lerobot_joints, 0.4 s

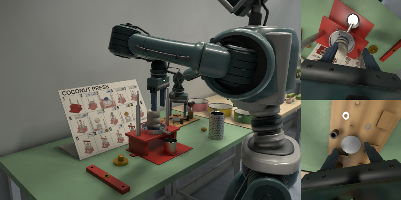R joints 73 71 -97 87 -95 67 -82, 433 -450 49, 0 0 -100, 99 17 0, 70. L joints 101 8 -101 100 -81 79 -94, 377 -42 205, 1 0 -100, 6 100 0, 66. Torso joints 437. Base. Camera -38 929 485, 41 -88 -24, -91 -42 0
{"right_j1.pos": 73.0, "right_j2.pos": 71.0, "right_j3.pos": -96.7, "right_j4.pos": 87.3, "right_j5.pos": -94.6, "right_j6.pos": 66.9, "right_j7.pos": -82.2, "right_grip.pos": 64, "left_j1.pos": 101.1, "left_j2.pos": 8.2, "left_j3.pos": -101.2, "left_j4.pos": 100.1, "left_j5.pos": -81.3, "left_j6.pos": 78.5, "left_j7.pos": -93.6, "left_grip.pos": 60, "t1.pos": 437.4, "forward.pos": 0.0, "left.pos": 0.0, "turn_left.pos": 0.0}

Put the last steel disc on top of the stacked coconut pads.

{"right_j1.pos": 73.0, "right_j2.pos": 71.0, "right_j3.pos": -96.7, "right_j4.pos": 87.3, "right_j5.pos": -94.6, "right_j6.pos": 66.9, "right_j7.pos": -82.2, "right_grip.pos": 64, "left_j1.pos": 99.9, "left_j2.pos": 24.9, "left_j3.pos": -107.5, "left_j4.pos": 111.9, "left_j5.pos": -86.6, "left_j6.pos": 74.4, "left_j7.pos": -91.3, "left_grip.pos": 46, "t1.pos": 437.6, "forward.pos": -0.1, "left.pos": 0.1, "turn_left.pos": 0.0}
